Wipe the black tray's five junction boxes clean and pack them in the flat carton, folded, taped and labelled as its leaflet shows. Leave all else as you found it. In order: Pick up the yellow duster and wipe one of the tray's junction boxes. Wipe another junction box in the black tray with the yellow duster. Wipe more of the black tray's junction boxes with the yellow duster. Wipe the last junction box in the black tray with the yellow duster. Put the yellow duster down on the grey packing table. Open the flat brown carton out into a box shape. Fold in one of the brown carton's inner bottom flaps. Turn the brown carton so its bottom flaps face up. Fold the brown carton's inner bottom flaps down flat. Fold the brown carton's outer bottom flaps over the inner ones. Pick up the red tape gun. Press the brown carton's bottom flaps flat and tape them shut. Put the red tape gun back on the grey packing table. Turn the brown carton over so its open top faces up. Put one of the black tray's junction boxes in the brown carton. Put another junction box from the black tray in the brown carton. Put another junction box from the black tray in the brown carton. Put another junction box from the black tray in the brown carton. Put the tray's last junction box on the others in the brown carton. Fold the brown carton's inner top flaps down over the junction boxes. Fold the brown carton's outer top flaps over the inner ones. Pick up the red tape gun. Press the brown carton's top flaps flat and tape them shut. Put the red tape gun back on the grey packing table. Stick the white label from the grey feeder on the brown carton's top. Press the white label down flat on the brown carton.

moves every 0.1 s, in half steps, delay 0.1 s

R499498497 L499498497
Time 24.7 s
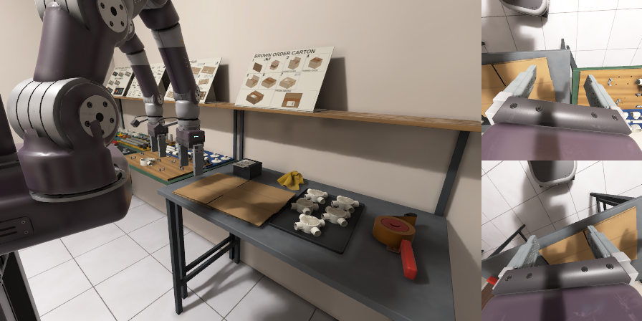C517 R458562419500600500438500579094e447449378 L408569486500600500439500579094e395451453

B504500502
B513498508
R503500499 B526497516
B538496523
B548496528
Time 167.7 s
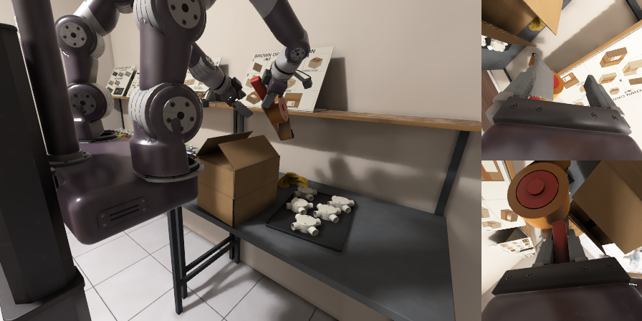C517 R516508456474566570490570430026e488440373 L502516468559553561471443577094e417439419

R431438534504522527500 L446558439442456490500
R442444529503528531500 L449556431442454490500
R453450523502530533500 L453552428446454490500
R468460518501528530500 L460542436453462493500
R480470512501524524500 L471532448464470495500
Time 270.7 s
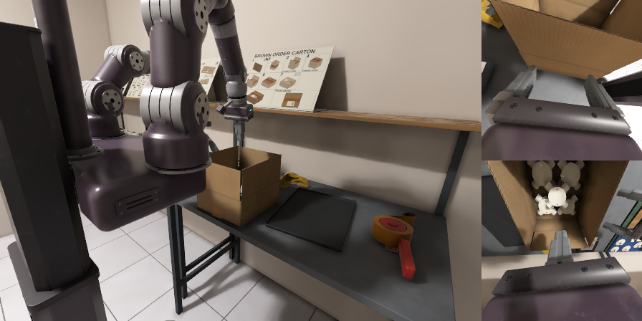C517 R500543457510596526413496549000e478444391 L468575485557568455440498420094e420475479

R548508480544522487500 L499446504503494510500
R539504494544504476500 L499448491505498510500
R537494510541494471500e506512496 L500452477505500510500
R533480530539490483500e518508509 L505456470504502512500e503474480
R525470546534490500500 L508458469504502512500
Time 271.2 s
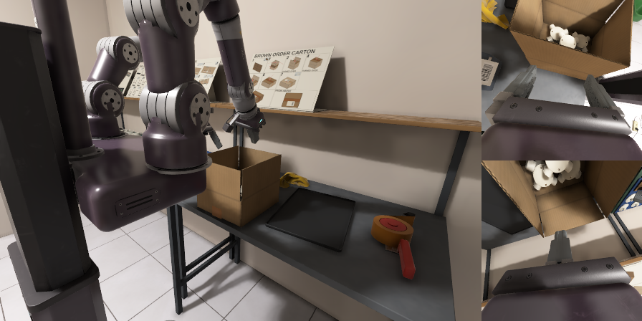C517 R513543455527577558420484557000e479444383 L468561483552575460443495418094e420461470

R515468551527488513500 L509466461505506510500
R509470544521486517500 L508474452503508508500
R507478531516484521500 L507480447503510508500
R507486520510484523500 L507482447503510508500
R506496507503486525500 L508486445503512508500
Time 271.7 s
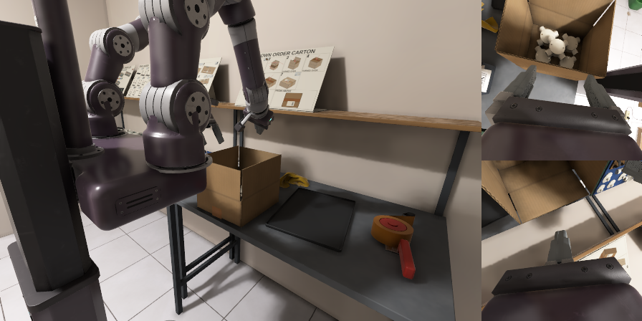C517 R517536466512563577416465542000e488444387 L470553473543581460440493421094e421452459

R503504497496486526500 L508490445503512508500
R503506497492482527500 L506490445503510508500
R502506505489478524500 L506492445506510507500
R501504524486472520500 L508496445509506505500
R501502543483466515500 L510498446509504505500
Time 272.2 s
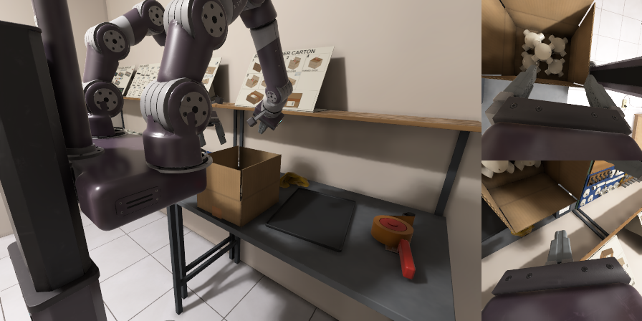C517 R518537468485566574421447531000e498446392 L473550458533586461433492426094e424446449

R502506556477460508500 L509498448509502505500
R505514564472460500500 L509500450509500505500
R515528555463466490500 L509500459509496504500
R527538542460474482500 L510502468510494502500
R533538526462484477500 L509502471510492502500
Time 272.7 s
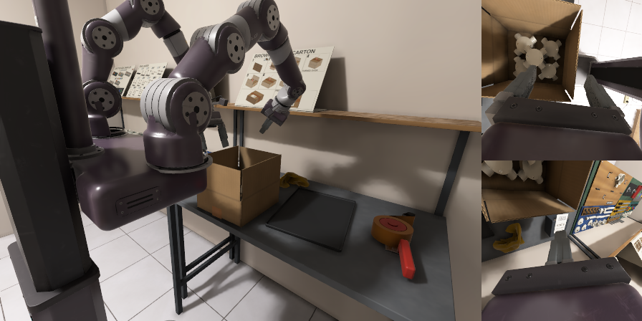C517 R520541482461580546416449517000e507461408 L476551445528591469433496426094e425443439

R533532515469494475500 L508502473509492499500
R519516505483500483500 L505500481
L501498492502498501500
R498498499
hold
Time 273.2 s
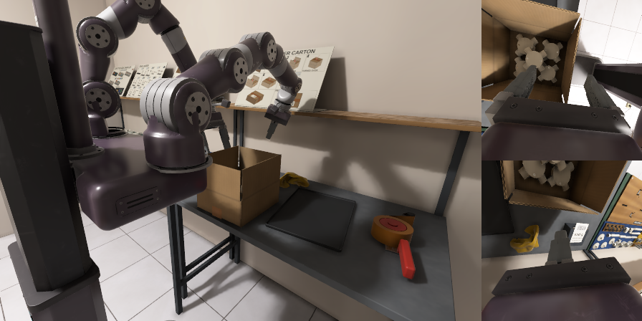C517 R527547486471593523408466521000e507474417 L478552440529593476437500422094e425441434

hold
hold
hold
R496498499
hold
R496498499
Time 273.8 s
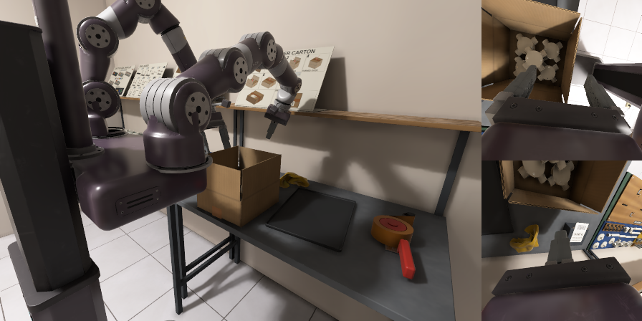C517 R527547486471593524408466521000e507474418 L478551440529593476437500422094e425441434

hold
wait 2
R496540499500498500500 L496530499e512522509
R494580500 L496560500
R493584497 L500562506
R492560493 L506544511
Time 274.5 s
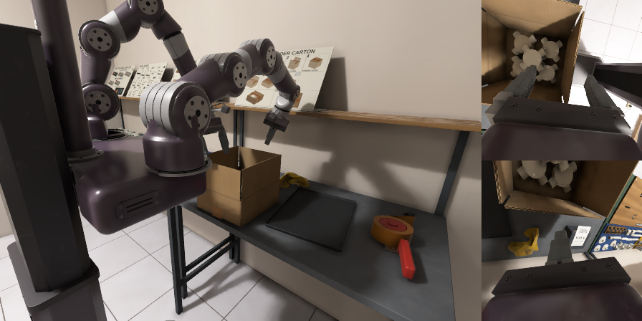C517 R526556486471593523408466520000e508479419 L478558440529593476437500422094e428446436

R483538478 L514528518
R474518467 L519516524
R470508461 L516506521
R468510460 L511502515
R465518459 L510502512
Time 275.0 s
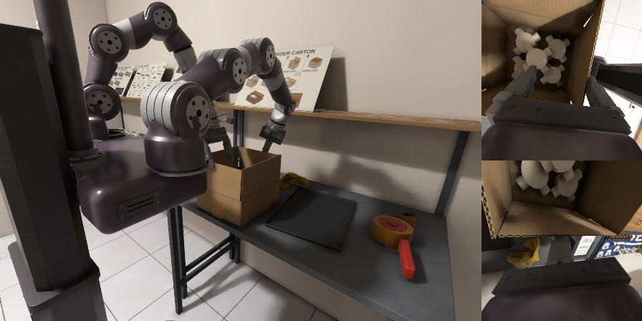C517 R522566481471593524408466520000e507476418 L481566445528593476437499422094e434452441

R463528458 L512504513
R465538459 L515506517
R468544462 L516508519
R474548468 L519514524
R478550474 L522518528
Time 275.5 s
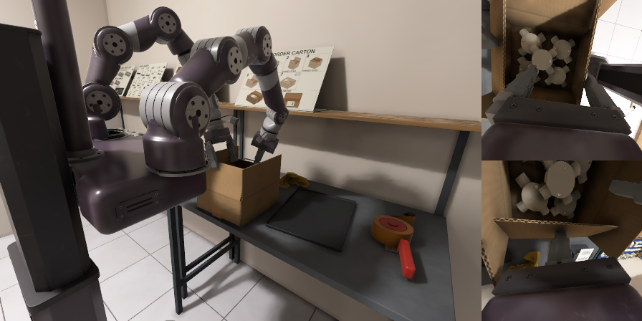C517 R513574471472593524408467520000e504471416 L485567449528593475437499423094e437454444

R486550482 L522524526
R490548488 L522530526
R494536493 L520534525
R495524496 L519536522
L514538518
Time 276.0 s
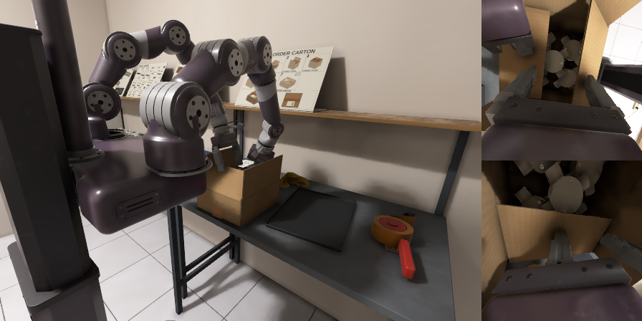C517 R510586467472593524408467520000e505477418 L490574456528593475437498423094e442462449

R497504497 L512538513
L509538510
L506536507
L504530501
R499494497 L500522500
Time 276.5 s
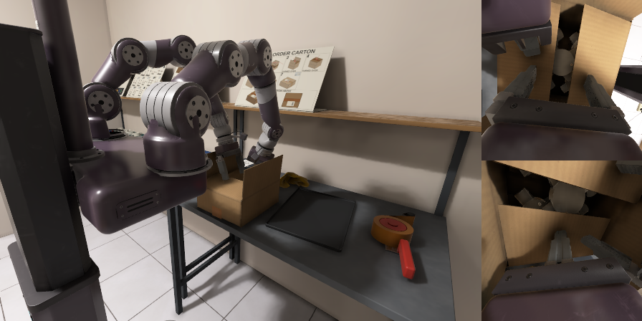C517 R510587467472593523408467520000e505478418 L493584460528593476437499423094e447471453

R505458498 L501514498
R513416494
R517392494 L499502497
R517390494
R519390496
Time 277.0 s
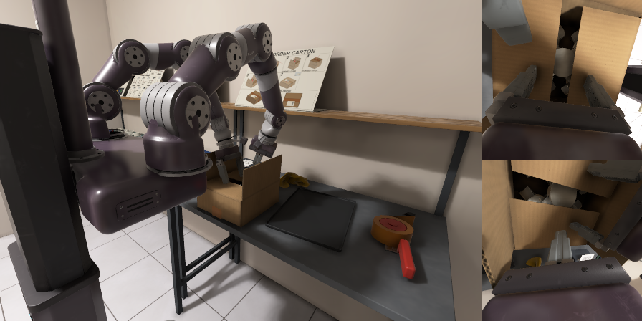C517 R512572466471593524408467520000e504468413 L493587460529593476437500422094e448473454

R517396494500498500500
R517420483505486498500
R516450474510478497500
R512476481507482498500
hold
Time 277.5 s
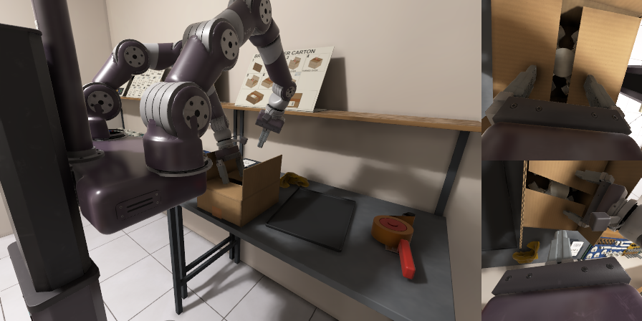C517 R517550462471592525406467511000e502455403 L493587460529593476437500422094e448473454

hold
hold
R498496499
hold
R501498492505494498500
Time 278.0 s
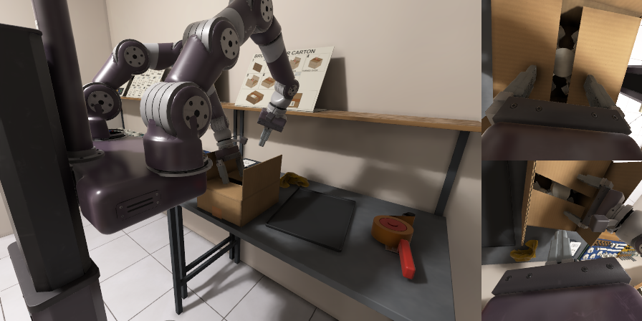C517 R518549461470592525406468507000e502455403 L493587460529593477437500422094e448473454

R507502477512480496500
R511504466515470495500
R512502462516466493500
R511502461516466493500
R510502463517466494500
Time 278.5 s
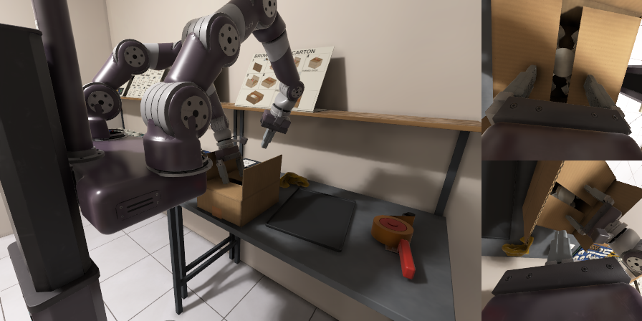C517 R520550455469591528405472486000e504453399 L493587460529593476437500422094e448473454

R510502463517466494500
R510504463516468493500
R510502463516468493500
R511502461516466493500
R511504461516466493500
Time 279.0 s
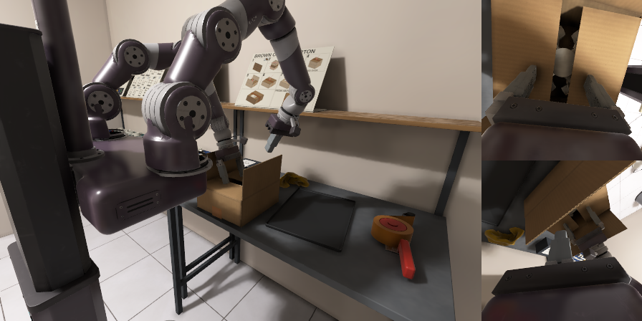C517 R523551445465588532413482454000e507452393 L493587460529593477437500422094e448473454

R510504463516466493500
R510506463516466493500
R508510462516468493500
R502530473513474494500
R493560491508484497500
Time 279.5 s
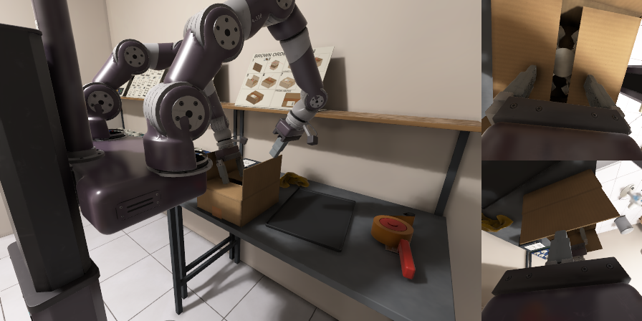C517 R526553435460585533432496427000e512453388 L493587460529593477437500422094e448473454

R479564509
R467540524
R458520531501500498500
R455514534
R455516532
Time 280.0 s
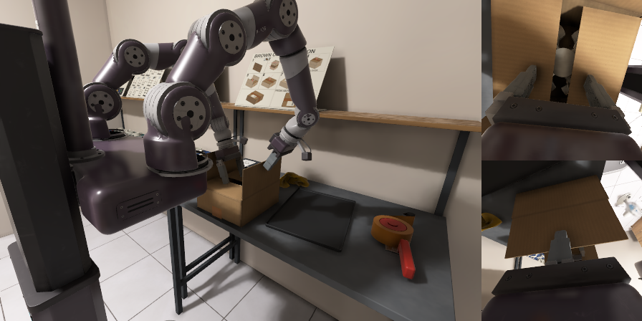C517 R521565438458585533437500422000e514460394 L493587460528593477437500422094e448473454

R457524533
R458534531
R459542529
R465544525
R471544519
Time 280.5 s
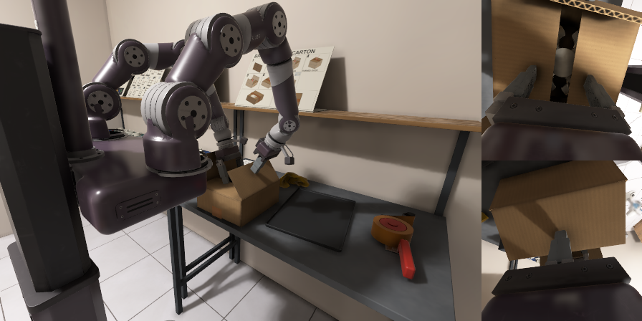C517 R510572447459585534437500422000e510464402 L493587460529593477437500422094e448473454

R480544514498500499500 L499480497
R486540508 L499438497
R490534503 L499406497
R496528500 L499396497
R496520499 L496396500
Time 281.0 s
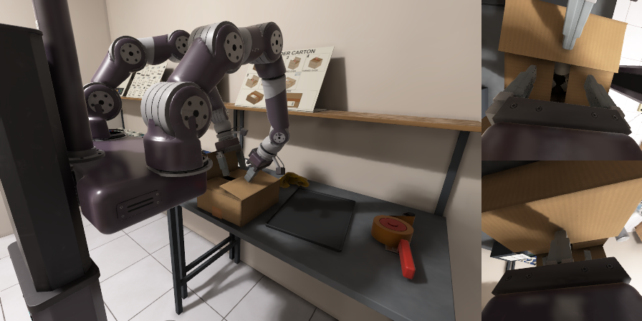C517 R505582451459585533437500422000e510471407 L494576460529593477437500422094e444465451

R497514497 L492396503498500499500
L474416518495500496500
L448452540492500493500
L447478542494500493500
L472492523
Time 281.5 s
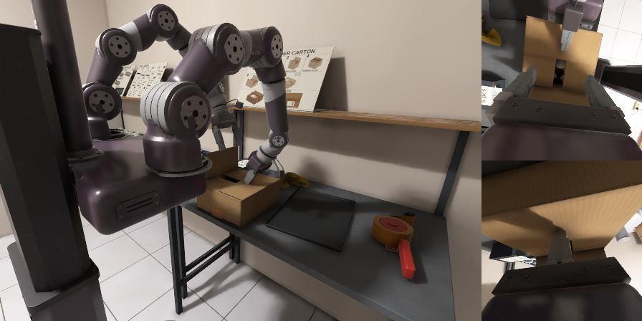C517 R505584451459585534437501422000e510473408 L488554464532591475437501422094e432451449

L492498503
hold
hold
L467498526495502496500
L435498552491500490500
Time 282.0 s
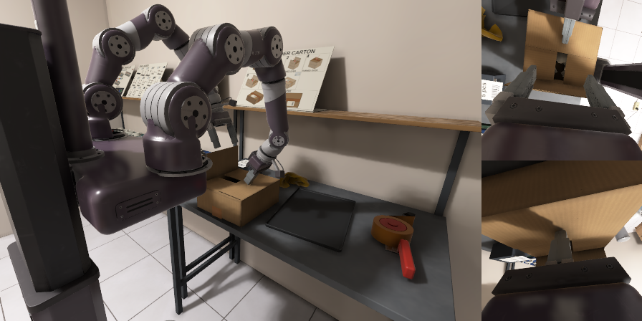C517 R505584451459585534437501422000e510473408 L485553467534590473437500422094e430450450

L424504563490500488500
L432516555491500490500
L461542530
L494564504499500497500
L522552481
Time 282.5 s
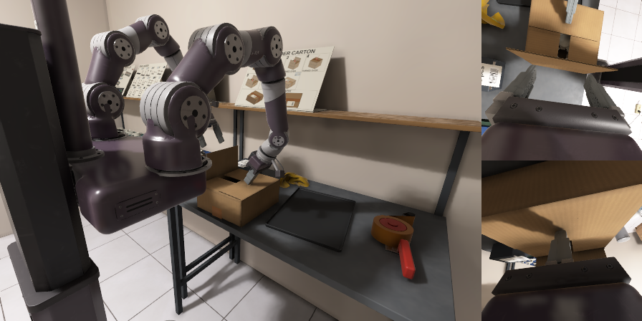C517 R505584451459585534437501422000e510473408 L469557480541585467437500422094e422455462

L536528467
L542516463
L541516465
L541522466
L541528466
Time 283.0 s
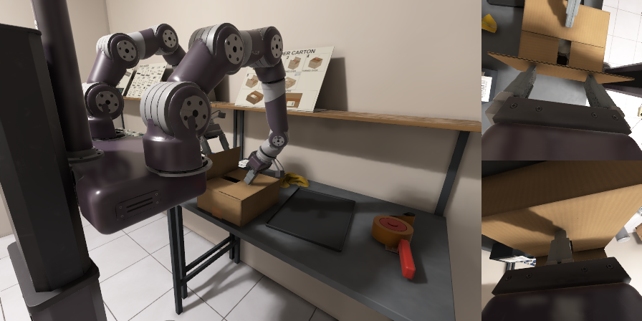C517 R505584451459585534437501422000e510473408 L478566473541585467437500423094e429460462

L539538466
L536544469
L529546475
L521544480
L513542488
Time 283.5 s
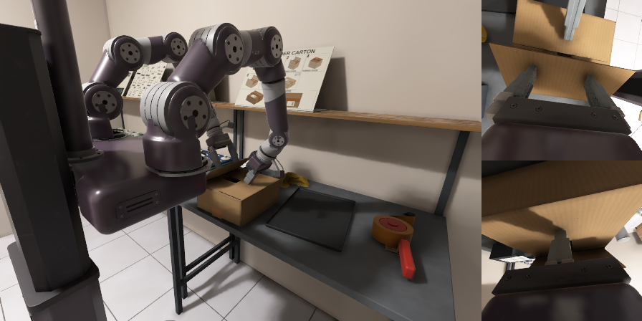C517 R505584451459585534437501422000e510473408 L488576465541585466437500422094e438468460

L507538492
L502532494
L499522497
L498516499
L497512501
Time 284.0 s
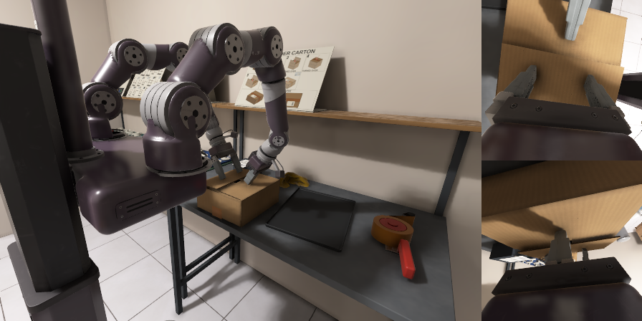C517 R505584451459585534437501422000e510473408 L490584463542585467437500422094e441474461

hold
R499508497 L496504500
R499498497 L496494500
R500486496 L496482500
R503470493 L492470503
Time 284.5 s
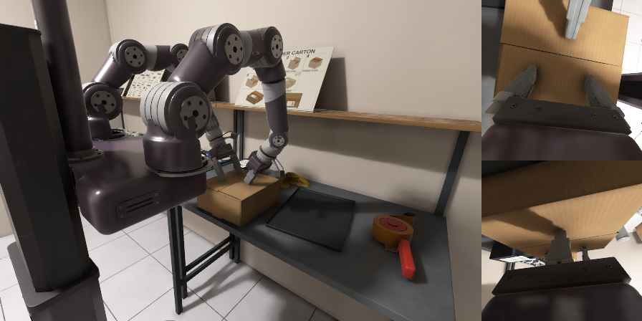C517 R505584451459585533437500422000e510473408 L490584463542585466437500422094e441474461

R508460490 L486460508
R517448483 L480448514
R526438478 L473440520
R535432471 L463434529
R539436466 L458436531
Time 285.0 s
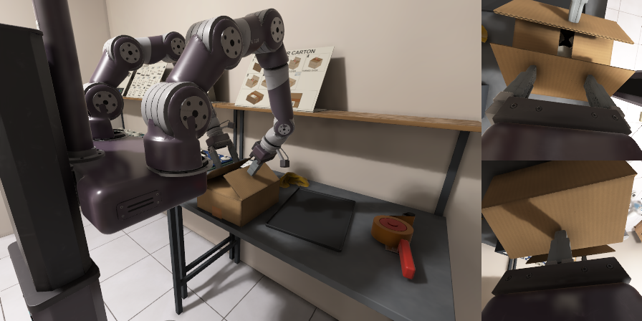C517 R509572448459585533437500422000e509464402 L486573466541585467437500422094e436465459

R526460476 L469458520
R510484491
hold
hold
hold
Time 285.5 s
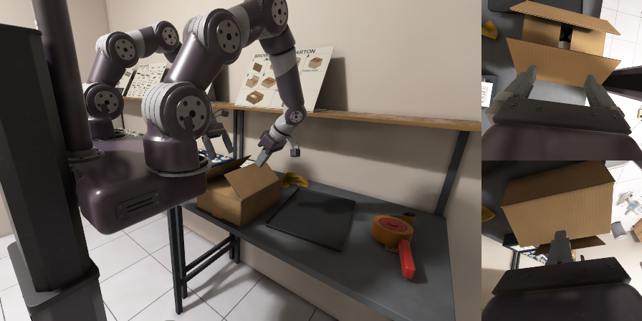C517 R515564443459585533437500422000e510458397 L481564471541585467437500422094e430459459

R497498497
L496498499
L496498499
hold
hold
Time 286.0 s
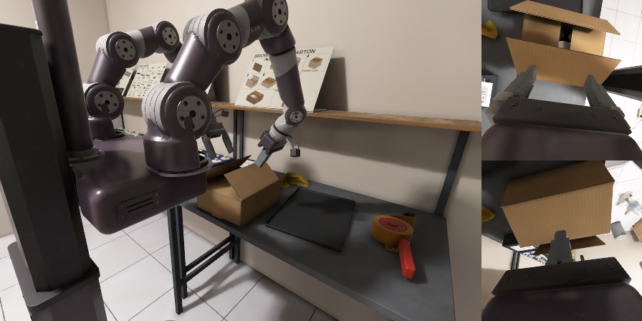C517 R514564443459585533437500422000e510458396 L480564471541585467437500422094e430459459

R515478501506496496540 L498496499
R536462505514490492540 L498492499
R569480503524480481540 L499492497
R597508499532470472524 L499492497
R612524494534466466500 L501492498
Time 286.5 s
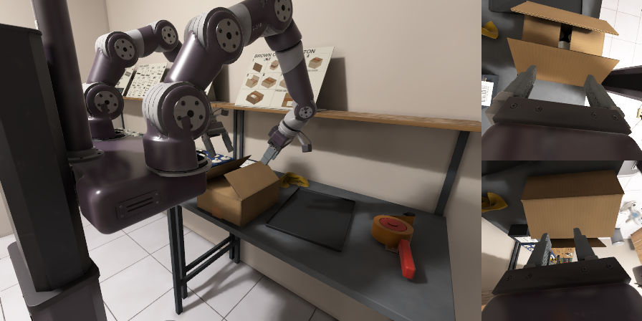C517 R525560444463584540447516417059e512457394 L480563471541585467437500422094e429458459

R613530485533468464500 L500494500
R612534477530470460500 L498494499
R608534469527470457500 L498492499
R608534460526470454500 L499490497
R606534453522470453500 L499492497
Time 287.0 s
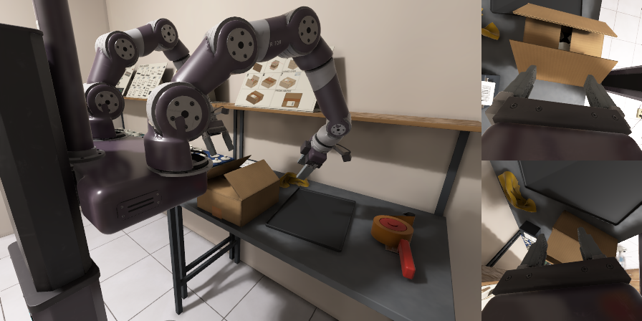C517 R556568439477581554486552416060e526469387 L481561471541585467437500422094e429457458

R605538444519470451500 L498492499
R603538439518472449500 L498492499
R597538430514472447500 L496492499
R591538424510472446500 L496494499
R588538416506474445500 L496494499
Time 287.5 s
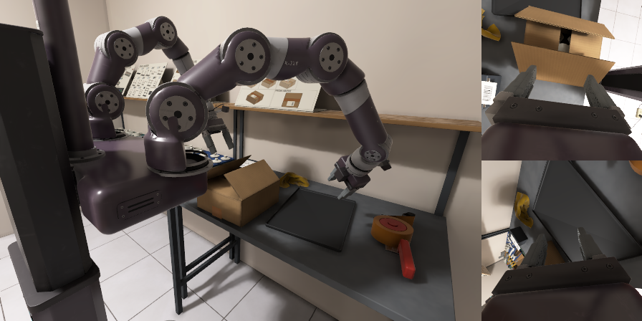C517 R583578423496578563535560428060e537483375 L481559471541585467437500422094e428456458

R584540410503474443500 L498492499
R579540406498476444500 L498492499
R572540401494476442500 L497494501
R566540395492476443500 L496494500
R556538393489476444500 L496492500
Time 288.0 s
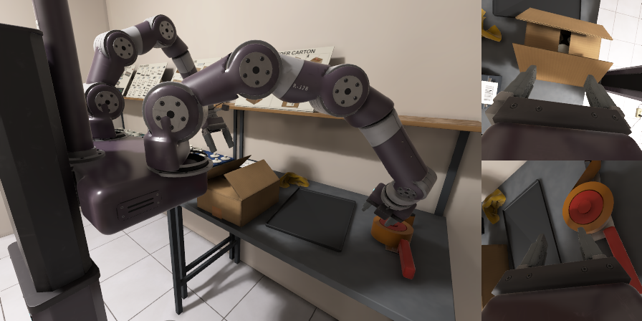C517 R605589398519574565576531442060e542498360 L481558471541585467437500422094e428455457

R545532406488480453500 L496492499
R531526426488486463500 L498492499
R516514457492494477500
hold
hold
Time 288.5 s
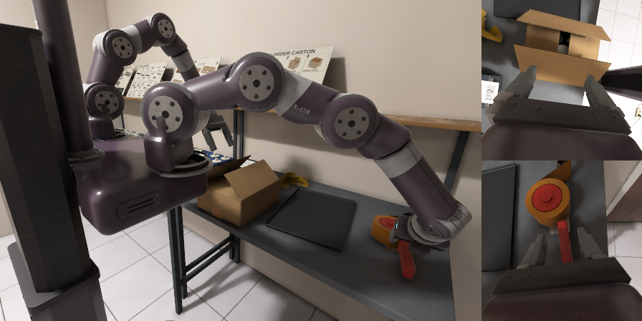C517 R614596379533571562588500453060e542510348 L481557471541585467437500422094e427454457

L496498500
hold
hold
R500508504
R504522512
R506530517
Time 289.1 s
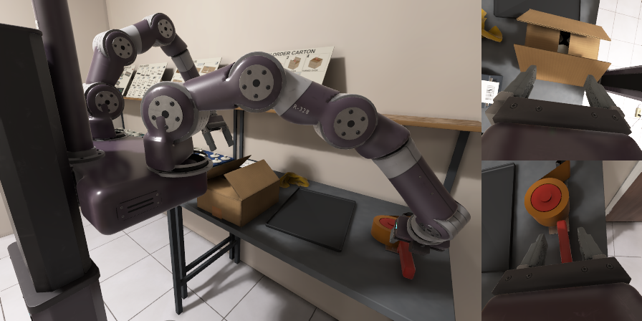C517 R615597379534571562588500452060e542511349 L480556471541585467437500422094e427454456

R507532516
R502530511
R501528509
R502522507
R499518504
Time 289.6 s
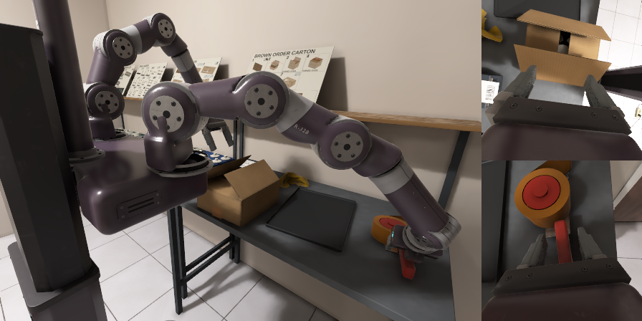C517 R617605383534571562588500452060e543522351 L481557471541585467437500422094e427454456

hold
R497500501
hold
hold
hold
